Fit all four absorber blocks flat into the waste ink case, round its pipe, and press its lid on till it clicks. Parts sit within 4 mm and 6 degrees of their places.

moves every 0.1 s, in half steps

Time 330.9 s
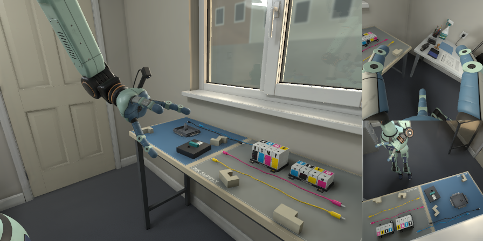C518 R485538373578537450441520422142t500418647i571541647m429541647e420443359

hold
hold
B501503500
B502507500
B503510500
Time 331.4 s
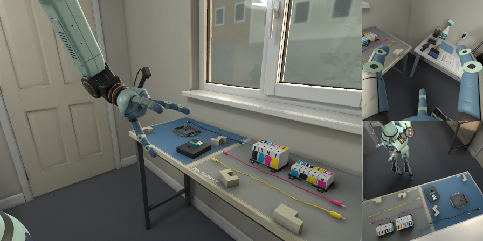C518 R485538375578538450441520422142t500418647i571541647m429541647e420443361

B505512500
B506515500
B506518500
B507521500
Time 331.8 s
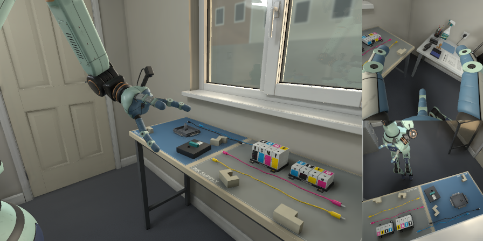C518 R486538382578538450441520422142t500418647i571541647m429541647e421443368

B508524500
B509526500
B510528500
B510529500
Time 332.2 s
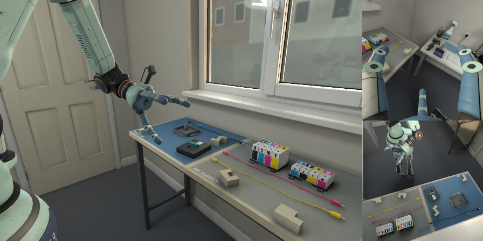C518 R486538395578537450441520422142t500418647i571541647m429541647e421443379

B511532499
B512534499
B513536500
B513536500
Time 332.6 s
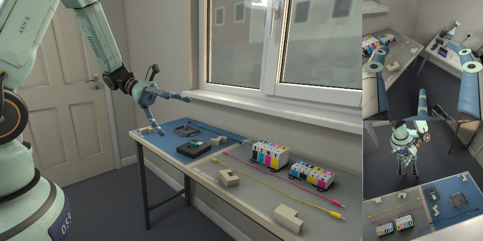C518 R487538411578537450441520422142t500418647i571541647m429541647e422443395

B513537500
B513539500
B513539500
B514540500
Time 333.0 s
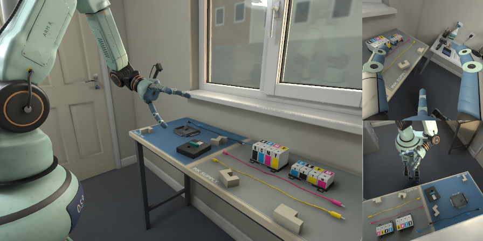C518 R488538428578537450441520422142t500418647i571541647m429541647e423443412

B514540500
B514539500
B514539500
B513539500
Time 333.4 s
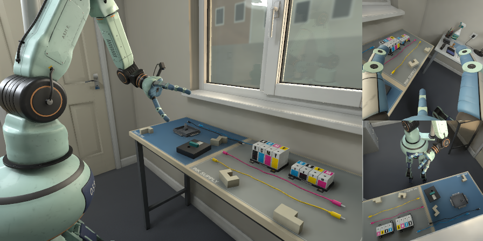C518 R489538447578537450441520422142t500418647i571541647m429541647e424443431

B513537499
B513536499
B512535500
B511534500
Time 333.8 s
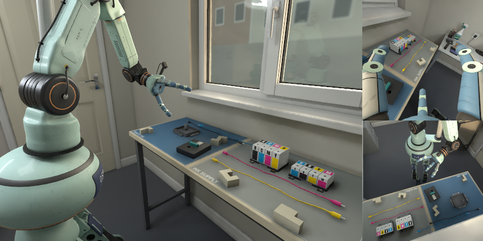C518 R490538463578538450441520422142t500418647i571541647m429541647e425443447

B511532500
B511529500
B510527500
B509525500
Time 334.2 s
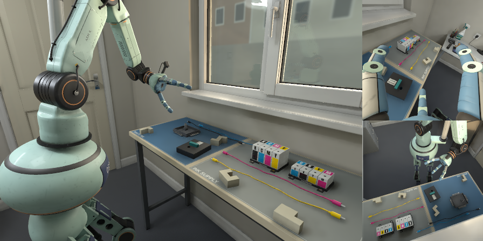C518 R491538476578538450441520422142t500418647i571541647m429541647e426443461

B508523500
B507521500
B506518500
B505515500
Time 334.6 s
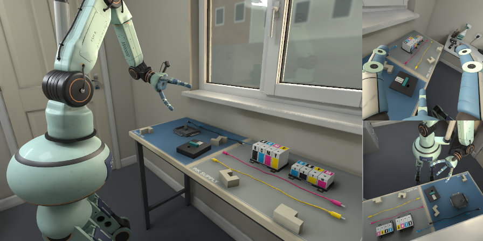C518 R491538486578537450441520422142t500418647i571541647m429541647e427443471

B504512500
B503508500
B502505500
hold
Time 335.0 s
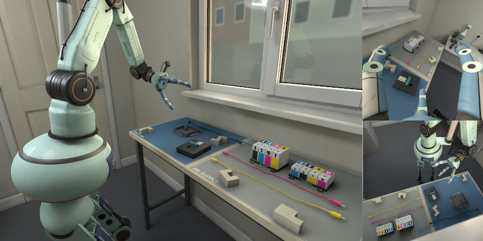C518 R492538489578537450441520422142t500418647i571541647m429541647e427443475

hold
hold
R510510485496504505500t500509500i492495500m508495500
R522522469493508512500t500512500i490494500m510494500
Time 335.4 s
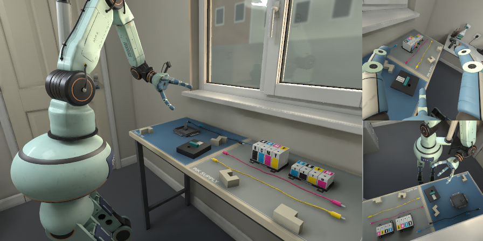C518 R493540486576538448439517423137t500423647i566538647m434538647e428443475

R535536453489512520500t500511500i491495500m509495500
R543546443487514526500t500508499i491495499m509495499
R546550437487514526500t500506500i491495500m509495500
R545552434490514525500t500505500i491495500m509495500
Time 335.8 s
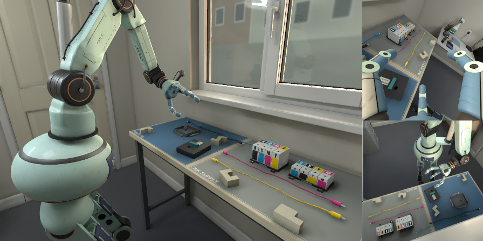C518 R502550473563546437430498429111t500435647i554531647m446531647e437447475

R548552433494514526500t500506500i490494500m510494500
R551554430496516527500t500507500i490494500m510494500
R549554429497514526500t500508500i490494500m510494500
R549556429498512524500t500508500i492495500m508495500
